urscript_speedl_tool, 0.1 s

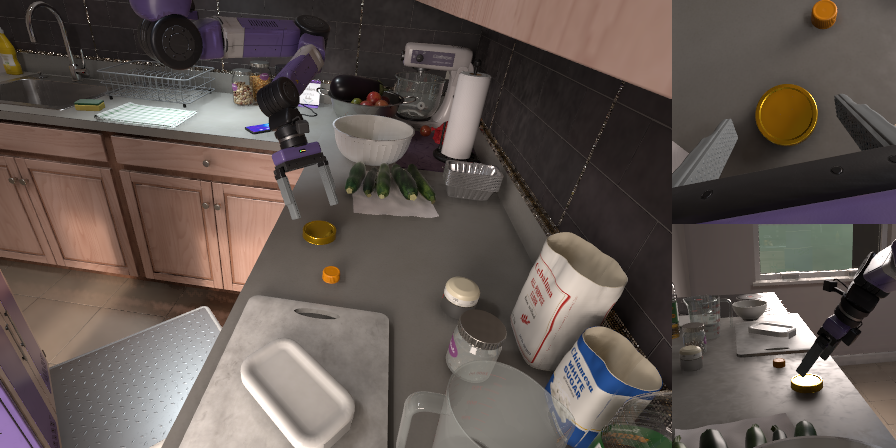R -18 439 773, 37 83 -42, -74 -1 -67, 105. Camera 509, 4 53 85, 100 -7 0

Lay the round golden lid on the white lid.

speedl(in_tool([-0.005, -0.002, 0.021, 0.00, 0.00, 0.00]), a=5)
rq_move(12)
